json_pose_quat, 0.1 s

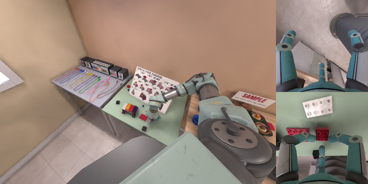R 352 -324 29, 0 0 -100, -100 0 0, 31, tips 0 -26 133, 21 13 132, -18 10 132. L 270 408 429, 0 0 -100, 26 -97 0, 142, tips 0 82 147, 71 -41 147, -71 -41 147. Base. Head -31 45. Camera 94 -42 725, 60 -36 -71, -51 -86 0
{"right": {"position": [0.352, -0.324, 0.029], "rotation": [0.001, 0.705, -0.709, 0.000], "gripper": 0.031, "thumb": [0.000, -0.026, 0.133], "index": [0.021, 0.013, 0.132], "middle": [-0.018, 0.010, 0.132]}, "left": {"position": [0.270, 0.408, 0.429], "rotation": [0.001, -0.992, -0.129, 0.000], "gripper": 0.142, "thumb": [0.000, 0.082, 0.147], "index": [0.071, -0.041, 0.147], "middle": [-0.071, -0.041, 0.147]}, "base": [0.000, 0.000, 0.000], "head": [-0.540, 0.787]}

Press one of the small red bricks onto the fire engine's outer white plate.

{"right": {"position": [0.401, -0.296, 0.075], "rotation": [0.001, 0.596, -0.803, -0.001], "gripper": 0.028, "thumb": [0.000, -0.024, 0.132], "index": [0.020, 0.011, 0.131], "middle": [-0.017, 0.010, 0.131]}}
